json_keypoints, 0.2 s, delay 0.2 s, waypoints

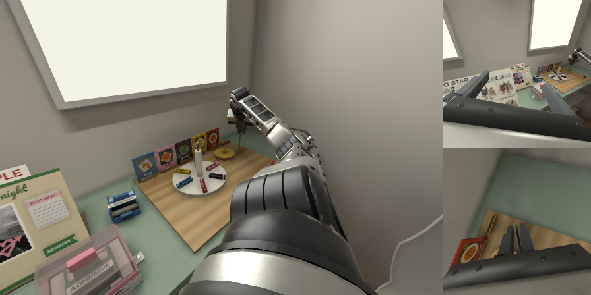R 227 -807 110, 5 -54 -84, -100 -10 0, 13. L 303 240 379, 60 -79 -11, -79 -57 -22, 110. Base. Head -70 28. Camera 70 -86 415, 29 -83 -47, -94 -33 0
{"right": {"points": [220.5, -742.3, 210.8, 243.3, -805.0, 109.7, 210.4, -808.2, 109.7]}, "left": {"points": [230.6, 334.5, 391.7, 251.9, 202.4, 364.6, 354.4, 277.1, 393.1]}, "base": [0.0, 0.0, 0.000], "head": [-1.229, 0.494]}

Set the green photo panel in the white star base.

{"right": {"points": [220.4, -742.3, 210.7, 236.8, -805.6, 109.6, 216.8, -807.5, 109.6]}, "head": [-1.227, 0.495]}
